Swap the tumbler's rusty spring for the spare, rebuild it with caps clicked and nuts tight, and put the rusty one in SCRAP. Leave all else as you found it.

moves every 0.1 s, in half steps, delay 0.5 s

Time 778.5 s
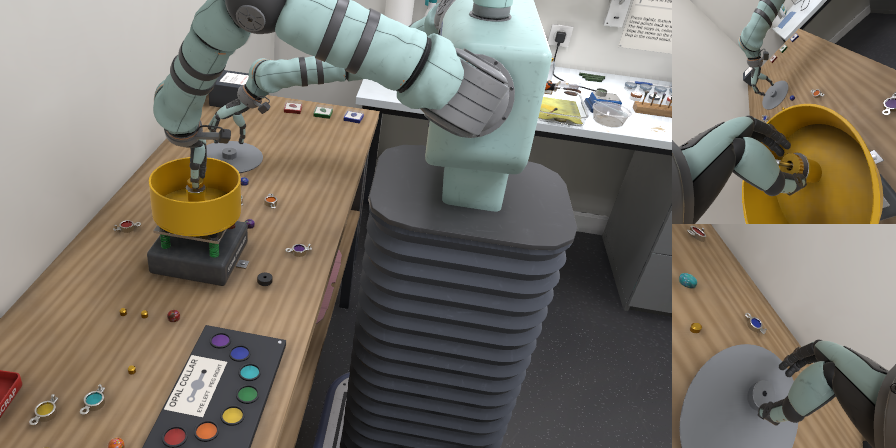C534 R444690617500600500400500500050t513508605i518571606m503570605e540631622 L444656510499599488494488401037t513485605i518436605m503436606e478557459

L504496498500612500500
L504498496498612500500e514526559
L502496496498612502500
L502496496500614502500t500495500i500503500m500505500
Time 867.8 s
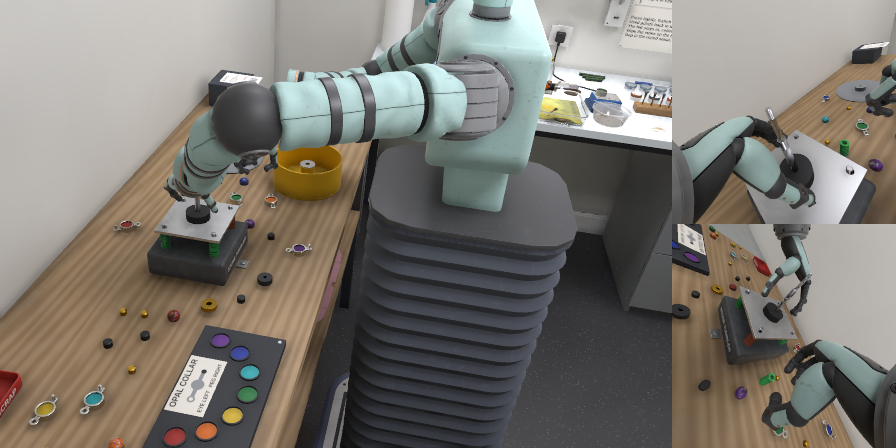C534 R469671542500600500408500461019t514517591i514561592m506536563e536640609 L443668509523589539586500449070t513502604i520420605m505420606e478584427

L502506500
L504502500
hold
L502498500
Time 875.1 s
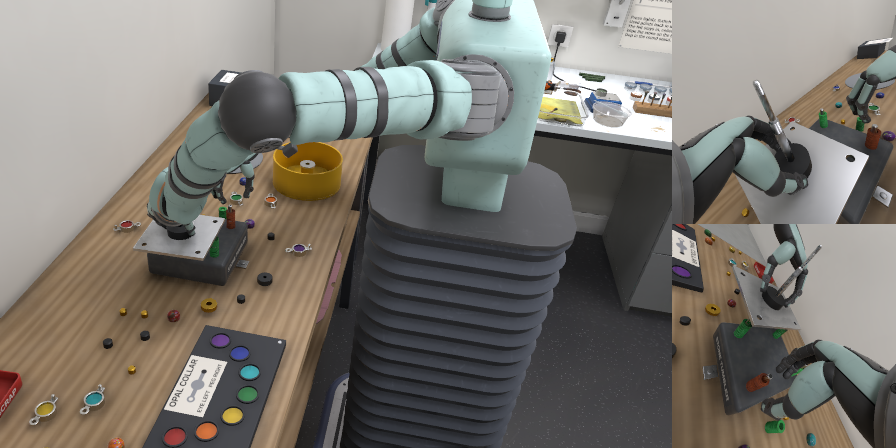C534 R459673521500600500408501462036t513515605i520563605m505563605e524641591 L439668486524589539585500448040t514486605i520433605m505434605e482577419

hold
Rm500502500
Ri500501500
hold
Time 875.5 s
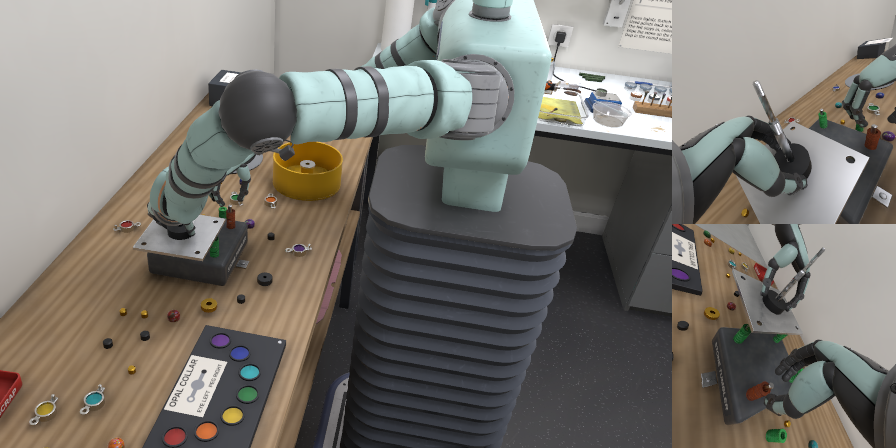C534 R458673519500600500408500462023t513522603i519557605m505558604e522641588 L439668486524589539585500448040t513486605i520433605m505434605e482577419

hold
R504516500
R504534500
R504536500
R504530502
R504520502
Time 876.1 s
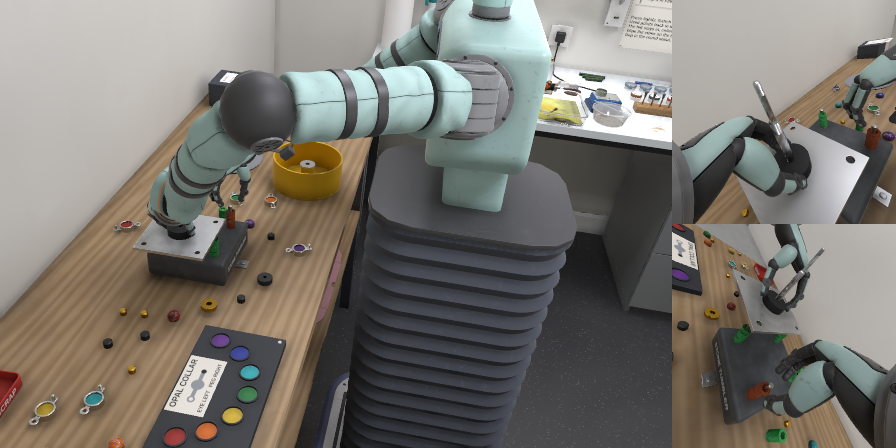C534 R458673519500600500408500462031t513518605i520561606m505561605e522641588 L439668486524589539585500448040t513486605i520433605m505434605e482577419

R504512500
hold
R502498502
Rt500504500i500496500m500498500
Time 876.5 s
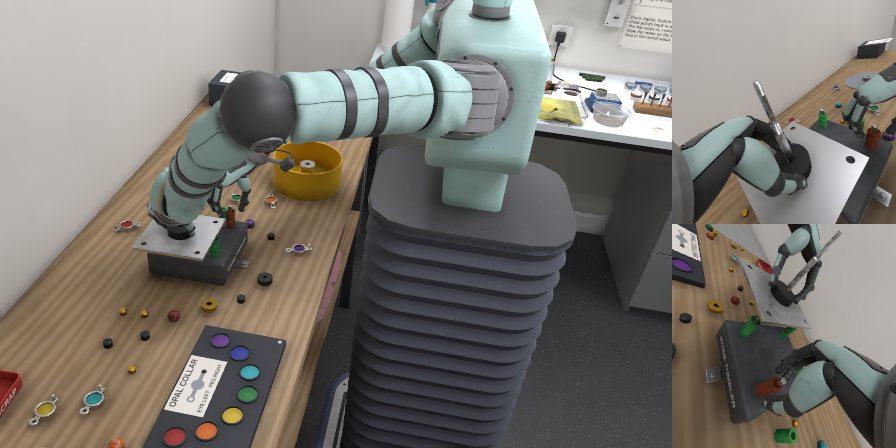C534 R458680519500600500408500462031t513518605i520561606m505561605e524642588 L439668486524589539585500448040t513486605i520433605m505434605e482577419

Rt500506500i500494500m500495500
Ri500494500
Rt500505500i500494500m500495500
Rt500504500i500494500m500495500
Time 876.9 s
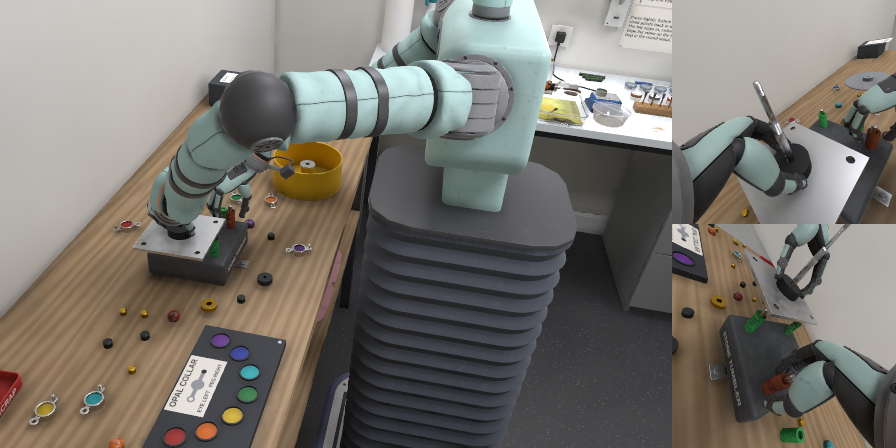C534 R458683519500600500408500462031t513518605i520561606m505561605e525643587 L439668486524589539585500448040t513486605i520433605m505434605e482577419

Rt500505500i500497500m500495500
Rt500505500i500499499m500495500
Rt500503500m500501500
Rt500504499i499494499m500499499
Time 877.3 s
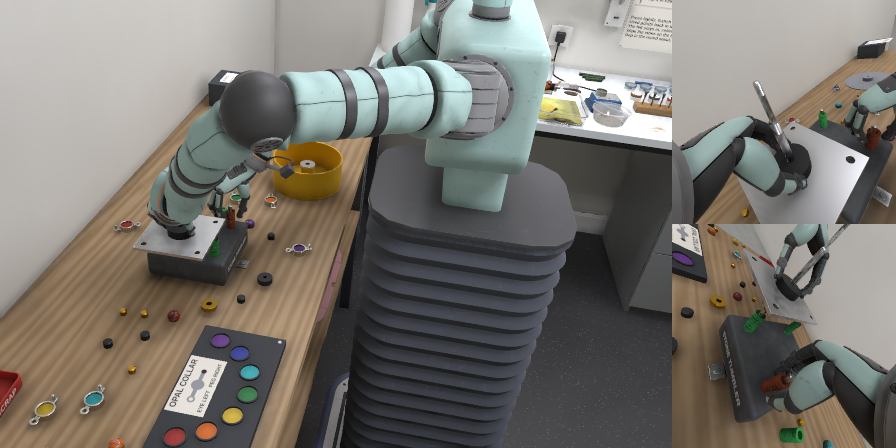C534 R458683519500600500408500462020t513523605i520555606m505557605e525643588 L439668486524589539585500448040t513486605i520433605m505434605e482577419

Rt500507497i499492498m500496498
hold
Lt502466489m500517495
Rt501507498i499494499
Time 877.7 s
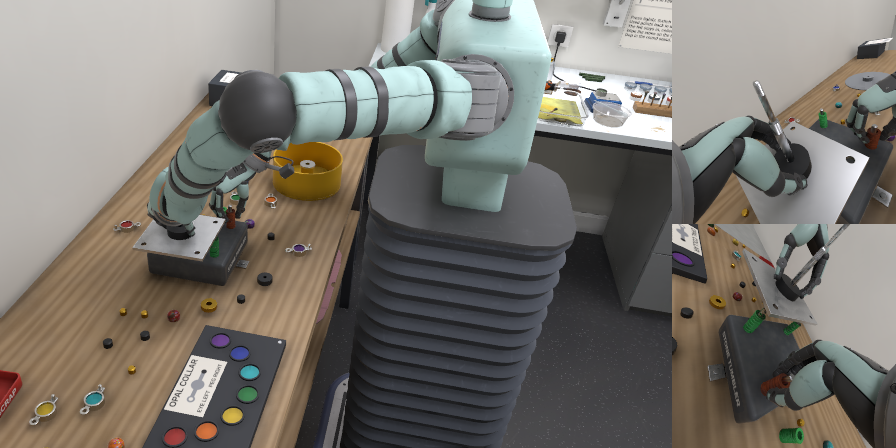C534 R458683519500600500408500462013t513527605i520553606m505552606e525643588 L439668486524589539585500448040t513486605i520433605m505434605e482577419

Ri499495499
hold
R504494502t501508498i499494498
R504476502
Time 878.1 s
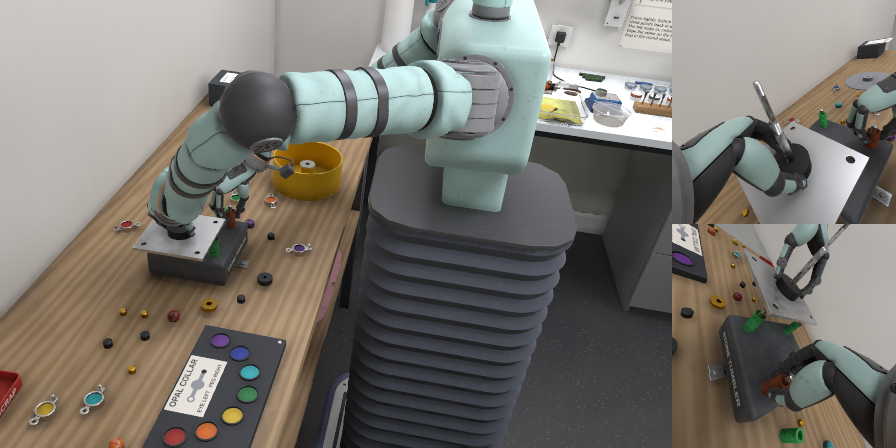C534 R458683519500600500408500462011t512528604i520551605m505552605e525643588 L439668486524589539585500448040t513486605i520433605m505434605e482577419

R504454502t502509497i498493497m500496498e483486507
R504440502t502510497i498493498
R504436502
R506444504
R511462509
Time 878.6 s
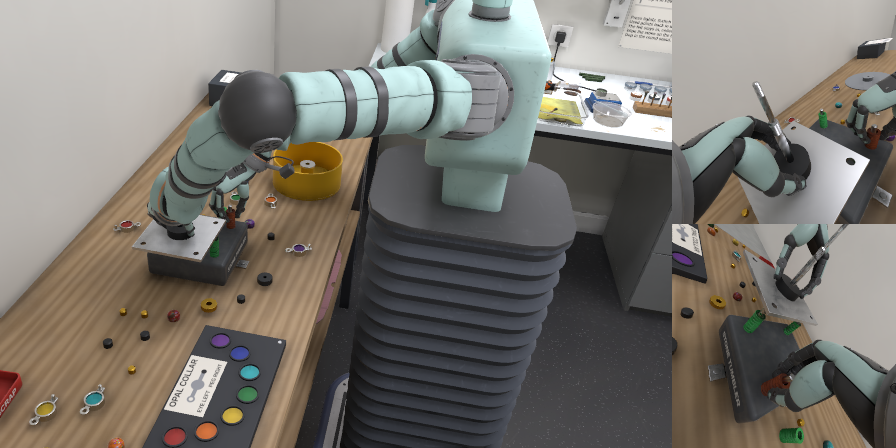C534 R458683519500600500408500462011t512528604i521552606m506552605e525643588 L439668486524589539585500448040t511486605i520433605m505433605e482577419

R524480524
R541498539500498500500
R556518554
R563534565
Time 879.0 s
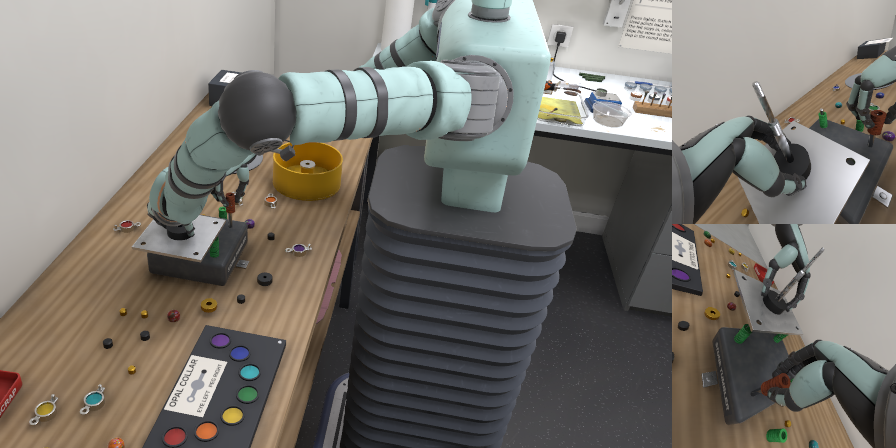C534 R458671519500600500408500462011t513528604i520552606m506552605e522640589 L439668486524589539585500448040t511486605i520433605m505433605e482577419

R565544565
R564552561500498500500
R556560554 Lt505466489
R549564548500498498500
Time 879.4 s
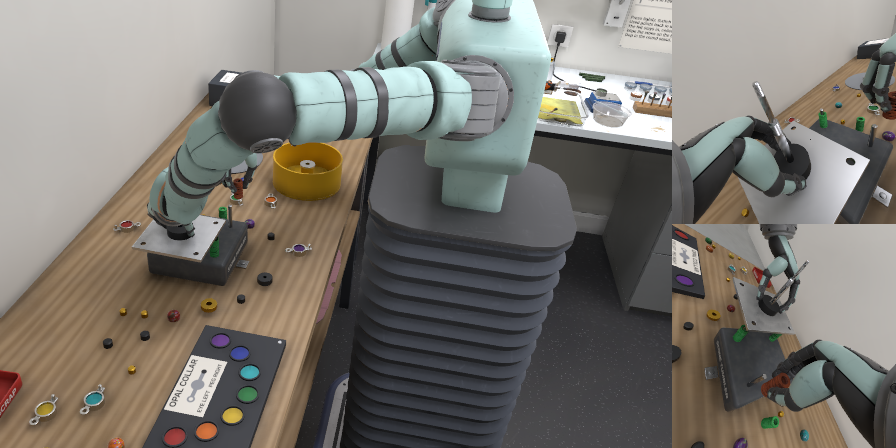C534 R463667524500600500408500461011t513528604i520552606m506552605e525641594 L439668486524589539585500448040t511486605i520433605m505433605e482577419

R532564530
R515556513
R506542504
R502528500
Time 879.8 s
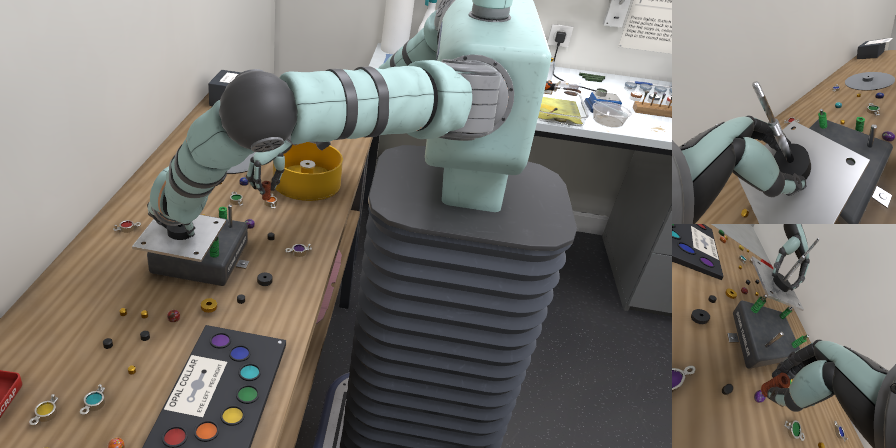C534 R477677538499600500408499460011t513528604i520552606m506552605e541645608 L439668486524589539585500448040t511486605i520433605m505433605e482577419

R502518500
R502510500
hold
R502498500
